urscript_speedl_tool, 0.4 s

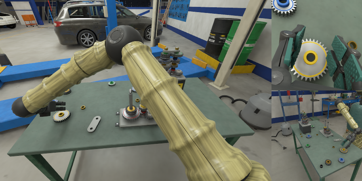R -468 499 538, -8 68 73, 100 0 10, 51. Base. Head -11 35. Camera 584, 0 58 82, 100 0 0

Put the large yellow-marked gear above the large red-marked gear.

speedl(in_tool([-0.056, 0.000, 0.054, 0.00, 0.00, 0.00]), a=5)
rq_move(139)
set_base([0.000, 0.000, 0.000])
set_head([0.00, 0.00])
